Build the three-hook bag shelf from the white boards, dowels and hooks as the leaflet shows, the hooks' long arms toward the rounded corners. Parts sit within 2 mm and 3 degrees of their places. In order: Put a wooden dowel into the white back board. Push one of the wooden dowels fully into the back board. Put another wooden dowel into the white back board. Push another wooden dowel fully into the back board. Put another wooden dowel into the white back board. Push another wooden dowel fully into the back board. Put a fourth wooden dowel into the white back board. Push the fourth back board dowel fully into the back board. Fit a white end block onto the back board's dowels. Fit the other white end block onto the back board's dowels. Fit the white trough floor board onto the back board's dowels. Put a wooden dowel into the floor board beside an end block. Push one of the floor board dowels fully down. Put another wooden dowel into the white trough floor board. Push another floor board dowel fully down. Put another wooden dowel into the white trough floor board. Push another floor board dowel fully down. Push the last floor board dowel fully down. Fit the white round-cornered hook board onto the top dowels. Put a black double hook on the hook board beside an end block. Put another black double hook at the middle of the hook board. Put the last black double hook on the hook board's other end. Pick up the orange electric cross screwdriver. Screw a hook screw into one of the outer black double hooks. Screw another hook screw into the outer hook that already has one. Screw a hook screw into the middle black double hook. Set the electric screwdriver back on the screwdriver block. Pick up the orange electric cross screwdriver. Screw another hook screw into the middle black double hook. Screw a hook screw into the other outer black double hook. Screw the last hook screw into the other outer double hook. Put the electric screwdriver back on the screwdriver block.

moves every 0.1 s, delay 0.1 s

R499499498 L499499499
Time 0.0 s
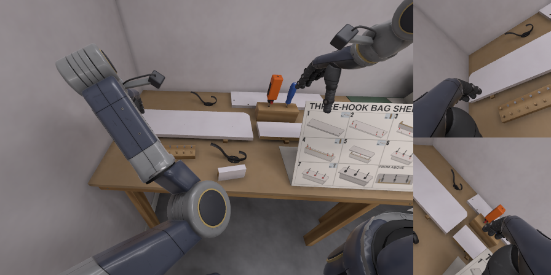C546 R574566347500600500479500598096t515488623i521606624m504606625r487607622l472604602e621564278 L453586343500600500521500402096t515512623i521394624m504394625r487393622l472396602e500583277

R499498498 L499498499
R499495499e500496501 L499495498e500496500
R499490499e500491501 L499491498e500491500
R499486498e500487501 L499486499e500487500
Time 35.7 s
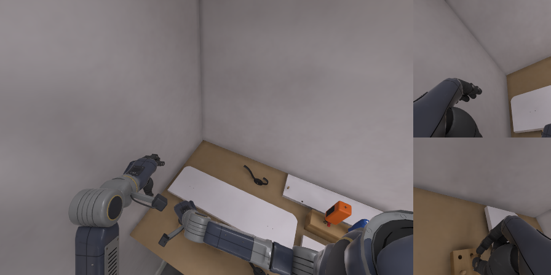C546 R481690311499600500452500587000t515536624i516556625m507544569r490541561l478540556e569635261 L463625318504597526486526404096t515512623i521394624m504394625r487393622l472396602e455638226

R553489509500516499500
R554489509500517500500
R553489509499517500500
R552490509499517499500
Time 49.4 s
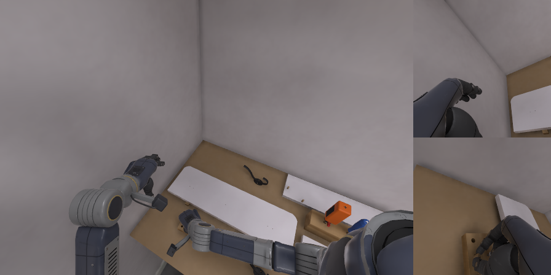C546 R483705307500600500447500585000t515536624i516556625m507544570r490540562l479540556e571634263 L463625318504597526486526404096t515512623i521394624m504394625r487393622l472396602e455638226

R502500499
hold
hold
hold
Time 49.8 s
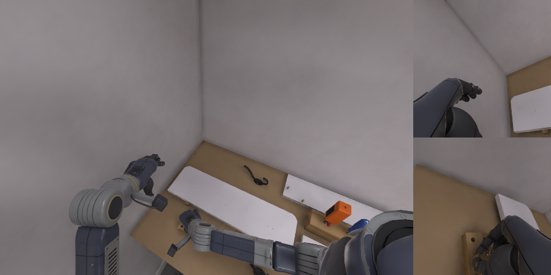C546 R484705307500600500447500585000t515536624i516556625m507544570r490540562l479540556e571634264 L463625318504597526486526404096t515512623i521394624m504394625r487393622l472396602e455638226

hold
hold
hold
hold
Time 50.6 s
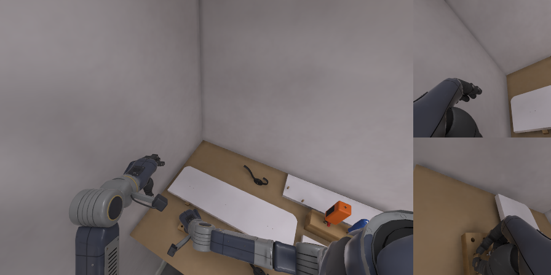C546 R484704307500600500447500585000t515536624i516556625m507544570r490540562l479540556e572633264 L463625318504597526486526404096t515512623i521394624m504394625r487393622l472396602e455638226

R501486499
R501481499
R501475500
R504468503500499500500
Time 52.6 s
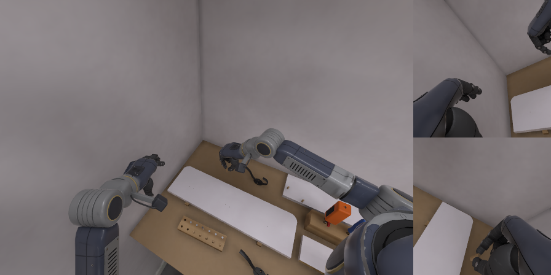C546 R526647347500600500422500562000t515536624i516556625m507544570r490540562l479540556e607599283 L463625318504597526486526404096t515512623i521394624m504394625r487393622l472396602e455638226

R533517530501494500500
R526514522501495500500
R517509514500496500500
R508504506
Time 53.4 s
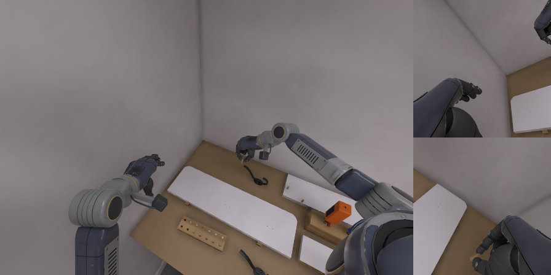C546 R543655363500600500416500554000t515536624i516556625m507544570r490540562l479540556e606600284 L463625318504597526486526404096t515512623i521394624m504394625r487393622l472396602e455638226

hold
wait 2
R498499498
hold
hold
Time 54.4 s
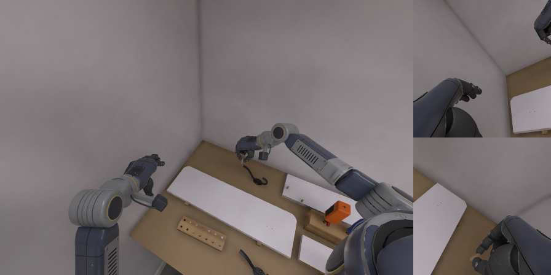C546 R543655363500600500416500554000t515536624i516556625m507544570r490540562l479540556e606600285 L463625318504597526486526404096t515512623i521394624m504394625r487393622l472396602e455638226

B501475464
B501468453
B501462444
B501456436
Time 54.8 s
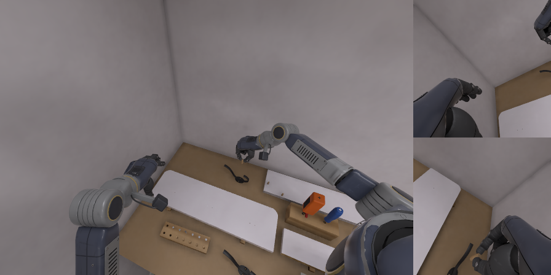C546 R543655363501600500416500554000t515536624i516556625m507544570r490540562l479540556e604600286 L464625318504597526486526404096t515512623i521394624m504394625r487393622l472396602e454638224

B500452430
Rt501503499 B500450426
B500449424
B500448424
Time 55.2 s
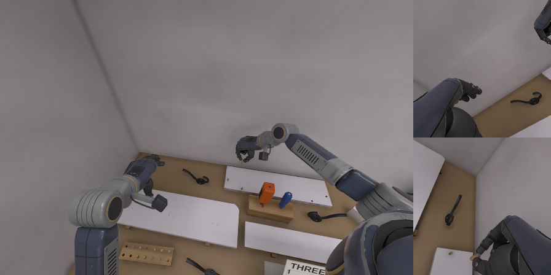C546 R543655362500600500416500554000t515536624i516556625m507544570r490540562l479540556e601600286 L463625317504597526486526404096t515512623i521394624m504394625r487393622l472396602e452638223

B500450427
B501453431
B501457437
B501462445
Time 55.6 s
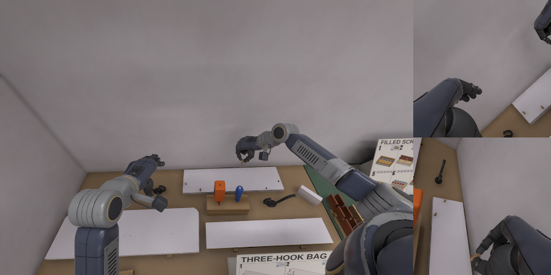C546 R542655362500600500416500554000t515536624i516556625m507544570r490540562l479540556e601600285 L463625317503597526486526404096t515512623i521394624m504394625r487393622l472396602e451638223

B500469455
B501477465
B501485477
B500493489
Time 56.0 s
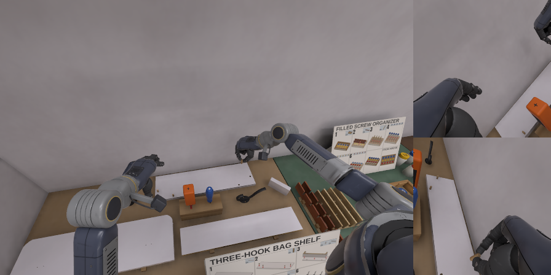C546 R541655362500600500416499554000t515536624i516556625m507544570r490540562l479540556e602600285 L462625317503597526486526404096t515512623i521394624m504394625r487393622l472396602e452638225

hold
R497499499
hold
hold
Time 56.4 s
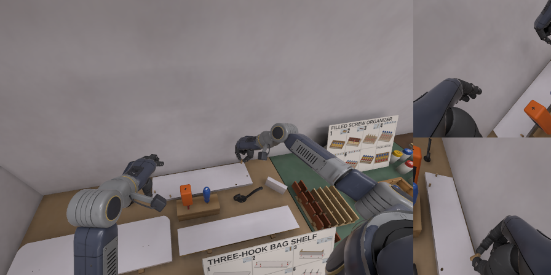C546 R542655363500600500416500554000t515536624i516556625m507544570r490540562l479540556e606600285 L463625318504597526487526404096t515512623i521394624m504394625r487393622l472396602e455638226

hold
hold
hold
hold
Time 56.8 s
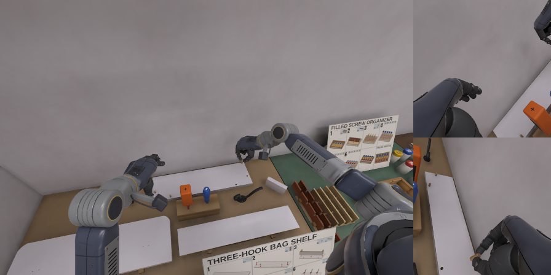C546 R542655363500600500416500554000t515536624i516556625m507544570r490540562l479540556e605600284 L463625318503597526486526404096t515512623i521394624m504394625r487393622l472396602e454638226

hold
R498510498500502500500
R499524498500504500500
R500537498500507500500
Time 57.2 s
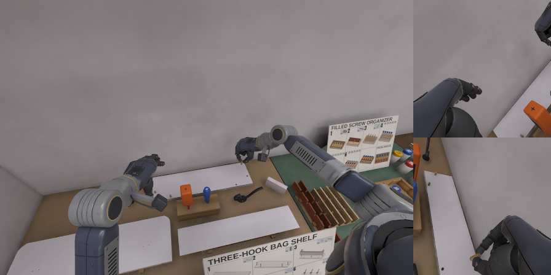C546 R542659363500600500417500556000t515536624i516556625m507544570r490540562l479540556e605601284 L463625318504597526486526404096t515512623i521394624m504394625r487393622l472396602e455638226

R499545498500509500500e489519494
R498550497500509500500e487519494
R498550497501509499500e484520495
R498548497501509499500e483519496
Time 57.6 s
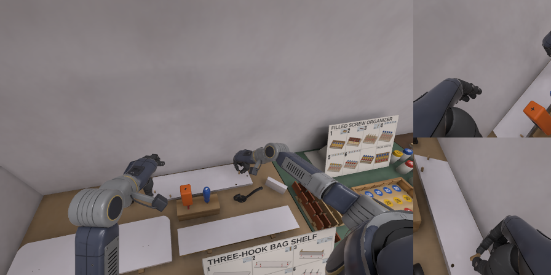C546 R542679362500600500425500566000t516536624i516556625m507544570r490540562l479540556e600609281 L463625318504597526486526404096t515512623i521394624m504394625r487393622l472396602e455638226

R498543498501508500500e483516498
R499533498500506500500
R499521498500504500500
R499510498
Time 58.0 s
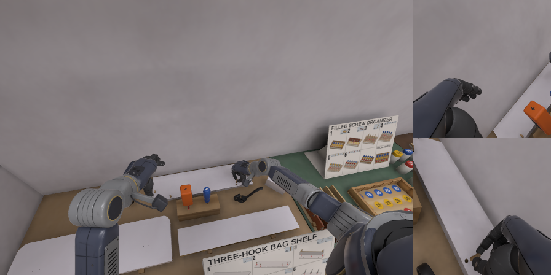C546 R542696362500600499432500573000t516536624i516556625m507544570r490540562l479540556e594616280 L463625318504597526486526404096t515512623i521394624m504394625r487393622l472396602e455638226

R500502499501501499500
hold
hold
hold
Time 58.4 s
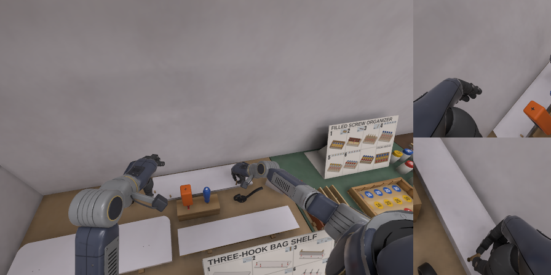C546 R542698362501600500433500574000t516536624i516556625m507544570r490540562l479540556e592617280 L463625318504597526486526404096t515512623i521394624m504394625r487393622l472396602e455638226

hold
R499503500
R499507501
R499507501
R500506500
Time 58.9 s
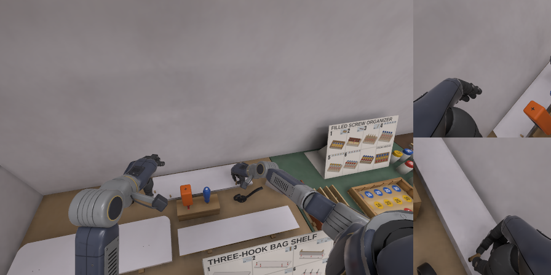C546 R541700362501600500433501574000t516536624i516556625m507544570r490540562l479540556e591617280 L463625318504597526486526404096t515512623i521394624m504394625r487393622l472396602e455638226

R500505499
R499504499
hold
R499500499t500503500
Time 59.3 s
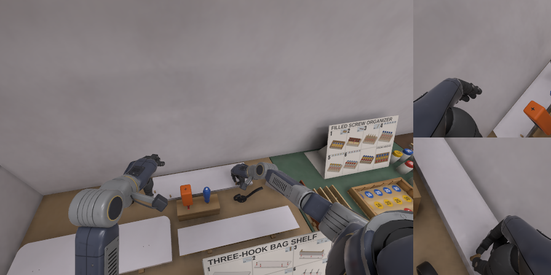C546 R541702363501600500433500574000t515536624i516556625m507544570r490540562l479540556e590618281 L463625318504597526486526404096t515512623i521394624m504394625r487393622l472396602e455638226

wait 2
Rt500503499
Rt500501500i500499500
Rt500499500i500501500
Rt500498500i499503500
Rt500497500i499504500
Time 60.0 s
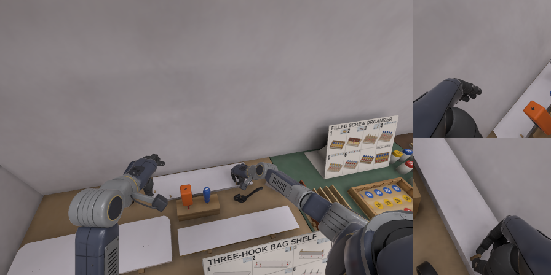C546 R541702363501600500433500574000t515534625i516556625m507544570r490540562l479540556e589618281 L463625318504597526486526404096t515512623i521394624m504394625r487393622l472396602e455638226

Rt500496500i499505500
Rt500496500i499506500m500500502r500500502l500500502
hold
Rr500500502
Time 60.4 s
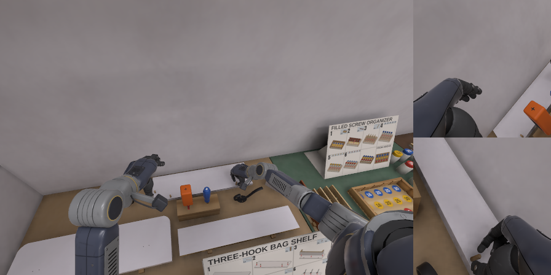C546 R541702363501600500433500574007t515530625i515561625m507544571r490540563l479540557e589618281 L463625318504597526486526404096t515512623i521394624m504394625r487393622l472396602e455638226

Rm499500502r500500502l500500502
Rr500500502
Ri500501500m500500502
hold
Rm500500501
R500496499
R500490499
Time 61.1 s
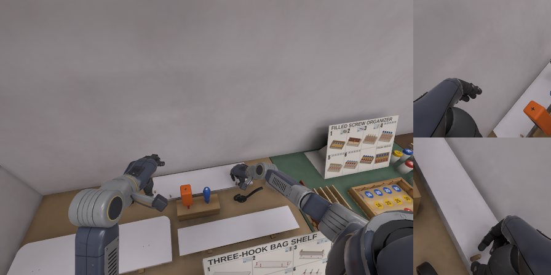C546 R541702363501600500433500574009t515529625i515564625m506544574r490540566l479540559e590618281 L463625318504597526486526404096t515512623i521394624m504394625r487393622l472396602e455638226

R499485499
R495488503
R491496507
R492503505
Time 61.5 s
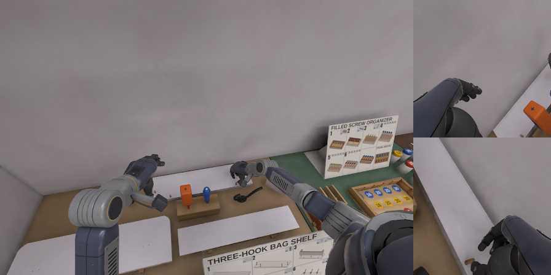C546 R540698364501600500433500574009t515529625i515564625m506544574r490540566l479540559e591617281 L463625318504597526486526404096t515512623i521394624m504394625r487393622l472396602e455638226

R497508501
R499509499
R500510498
R500513498
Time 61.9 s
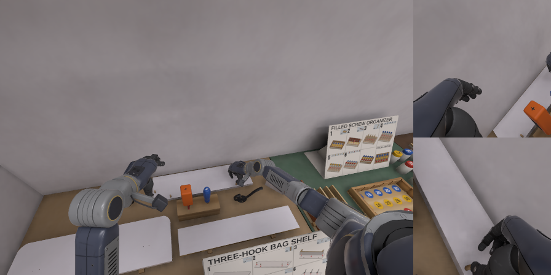C546 R539700366501600500433500574010t515529625i515564625m506544574r490540566l479540559e589617284 L463625318504597526486526404096t515512623i521394624m504394625r487393622l472396602e455638226

R500515498
hold
hold
R500511497
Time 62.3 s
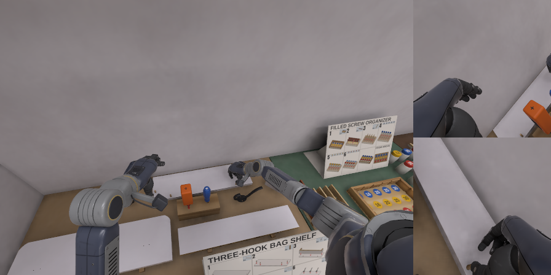C545 R539702367501600500433500575010t515529624i515564625m506544574r490540566l479540559e587618286 L463625318504597526486526404096t515512623i521394624m504394625r487393622l472396602e455638228

R500511497
hold
Li499500500m500507500r500502500
Li497500500m500533494r500520501l501508504
Li495500500m501556473r501552487l503537506
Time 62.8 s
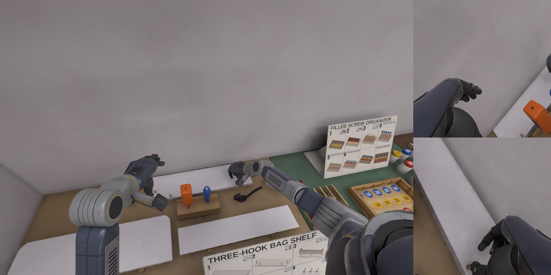C545 R539702367501600500433501575010t515529624i515564625m506544574r490540566l479540559e587618286 L463625318504597526486526404096t515512623i521394624m504398625r488395622l472396602e455638228

Li495500500m502552457r502563457l507561486
Rt500501501 Lm502529460r502543447l506555457
Lr502515460l505527453
Lm500502491r501501486
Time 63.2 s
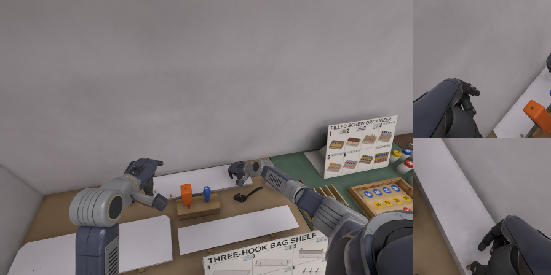C545 R539702367501600500433501575010t515529624i515564625m506544574r490540566l479540559e587618286 L463625318504597526487526404072t515512623i515395624m506456582r489460576l479461578e455638228

Lm500500494r500500498l500499491
Lm500500496r500500498
Ll500500499
Ll500500499
Lr500500498
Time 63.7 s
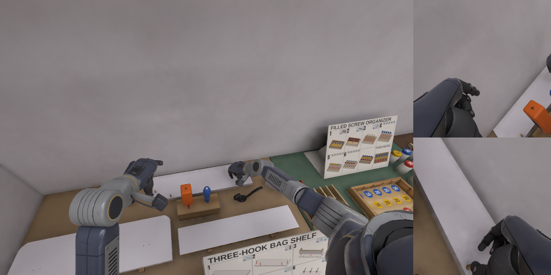C545 R539702367501600500433501575009t515529624i515564625m506544574r490540566l479540559e587618286 L463625318504597526486526404072t515512623i515395624m506456574r490460568l479461560e455638228

R500510497e499502499
R500501497
R500488497
R505472494502504502500t500499500
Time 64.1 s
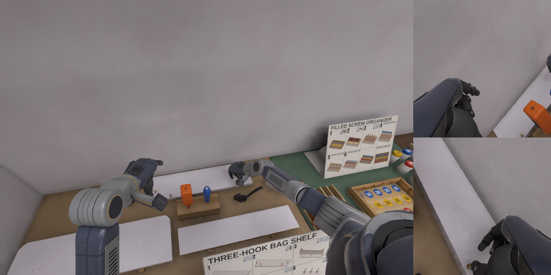C546 R539701365501600499433501574008t515530625i515564625m506544574r490540566l479540559e588617285 L463625318504597526486526404072t515512623i515395624m506456574r490460566l479461560e455638227

R512458487504511502500
R515453480505514502500
R516451478505516502500
R517451480504517501500e509508459
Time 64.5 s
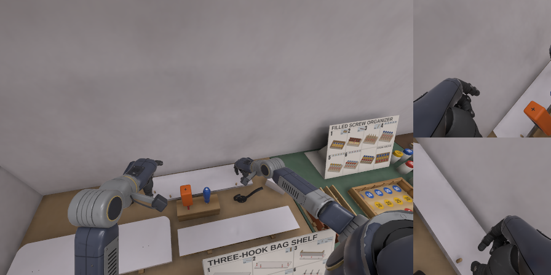C546 R544683360499600506446495584009t515530625i515564625m506544574r490540566l479540559e598617272 L463625317504597526486526404072t515512623i515395624m506456574r490460566l479461560e455638226

R517451482504517501500
R517452483505516501500
R518452482505516501500
R518451480504517502500
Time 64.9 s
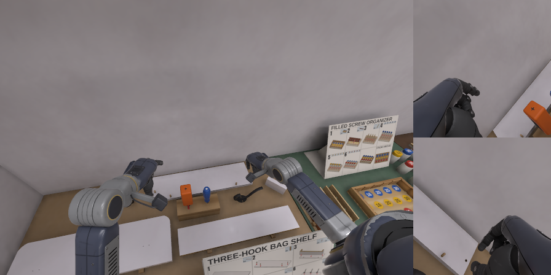C546 R552662353499599514469486594009t515530625i515564625m506544574r490540566l479540559e599621255 L463625318504597526486526404072t515512623i515395624m506456574r490460566l479461560e455638226

R518451479504517502500e494505480
R517451480504516501500
R517452481504516501500
R516456483504515501500
